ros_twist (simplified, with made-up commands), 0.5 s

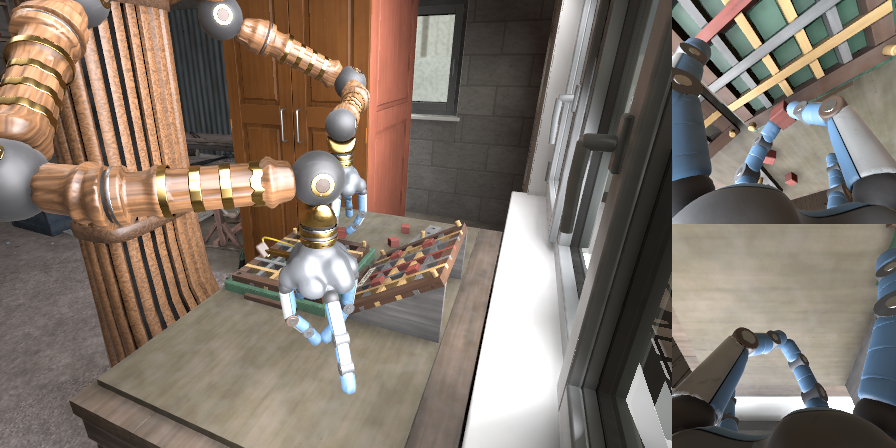R 628 -364 88, 0 0 -100, 77 64 -1, 0, tips 0 -9 178, 131 0 169, 0 8 178, -131 0 169. L 516 82 99, 0 0 -100, -99 -12 0, 20, tips 0 19 178, 117 0 176, 0 -21 179, -116 0 177. Base. Camera 845 -893 531, -31 87 -38, 94 33 -1

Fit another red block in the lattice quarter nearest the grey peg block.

right_twist: {linear: {x: 0.000, y: -0.001, z: 0.000}, angular: {x: 0.00, y: 0.00, z: 0.00}}
right_gripper: {position: 0.000}
right_thumb: {thumb_x: 0.000, thumb_y: 0.000, thumb_z: 0.000}
right_index: {index_x: 0.000, index_y: 0.000, index_z: 0.000}
right_middle: {middle_x: 0.000, middle_y: 0.000, middle_z: 0.000}
right_ring: {ring_x: 0.000, ring_y: 0.000, ring_z: 0.000}
left_twist: {linear: {x: -0.008, y: -0.108, z: -0.028}, angular: {x: 0.01, y: 0.01, z: -0.40}}
left_gripper: {position: 0.005}
left_thumb: {thumb_x: 0.000, thumb_y: 0.000, thumb_z: 0.000}
left_index: {index_x: 0.000, index_y: 0.000, index_z: 0.000}
left_middle: {middle_x: 0.000, middle_y: 0.000, middle_z: 0.000}
left_ring: {ring_x: 0.000, ring_y: 0.000, ring_z: 0.000}
cmd_vel: {linear: {x: 0.000, y: 0.000}, angular: {z: 0.000}}
